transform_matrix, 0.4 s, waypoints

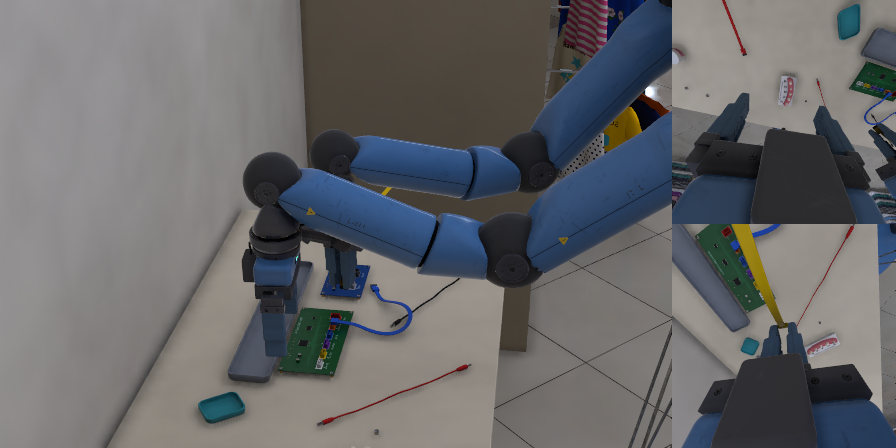R 611 -46 213, -2 -5 -100, -94 34 0, 13. L 671 193 279, 0 0 -100, 0 -100 0, 94. Base. Camera 454 1363 1083, 10 -87 -48, -99 -10 -3
right matrix: -0.340 -0.940 -0.021 0.611 -0.939 0.341 -0.053 -0.046 0.057 0.001 -0.998 0.213; gripper: 0.013
left matrix: 1.000 0.000 -0.001 0.671 0.000 -1.000 0.000 0.193 -0.001 0.000 -1.000 0.279; gripper: 0.094
base: 0.000 0.000 0.000

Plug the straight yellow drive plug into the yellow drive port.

right matrix: -0.045 -0.999 -0.005 0.618 -0.997 0.045 -0.056 -0.057 0.056 0.003 -0.998 0.210; gripper: 0.000
left matrix: 1.000 0.000 -0.001 0.671 0.000 -1.000 0.001 0.193 -0.001 -0.001 -1.000 0.279
base: 0.001 0.000 0.000
